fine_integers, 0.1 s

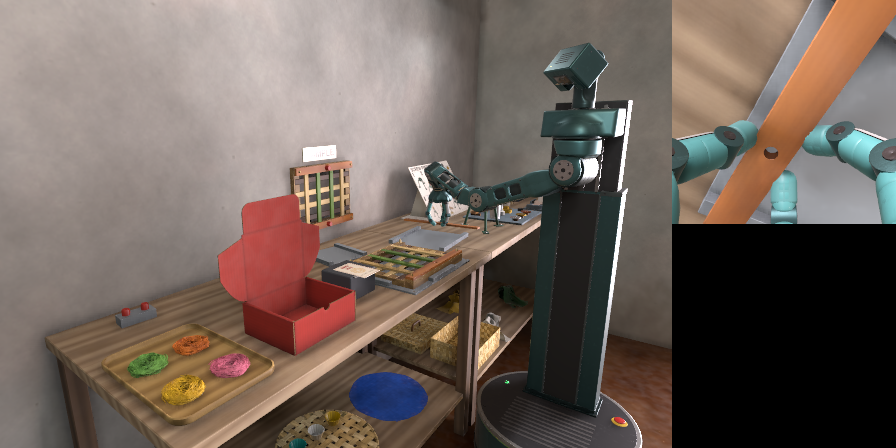R -152 -547 54, 0 0 -100, 100 6 0, 32, tips 0 -28 153, 19 11 152, -19 11 152. Base. Camera 1531 289 492, -74 -63 -23, -64 77 -3
-15176,-54737,5432,-21469,-22889,-5,3203,0,-2842,15341,1934,1117,15156,-1922,1109,15186,0,0,0

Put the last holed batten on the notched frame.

-15081,-54773,5514,-21466,-22890,-8,1711,0,-1530,14911,1518,408,14921,-1502,398,14949,0,0,0
